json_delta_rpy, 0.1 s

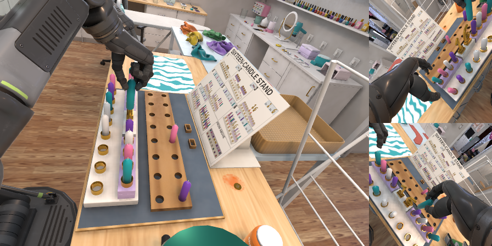R 491 -61 247, 0 0 -100, 91 42 0, 12, tips 15 33 124, 25 60 126, 6 61 125, -10 41 57, -22 42 52. L 447 218 217, 0 0 -100, -91 42 0, 70, tips 15 -4 124, 24 -89 125, 6 -89 125, -10 -40 66, -21 -39 59. Base. Camera 492 -510 508, 26 74 -62, 96 -17 20

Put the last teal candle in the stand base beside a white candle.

{"right": {"position": {"x": -17.2, "y": -6.9, "z": -10.3}, "grip": 0.00}}
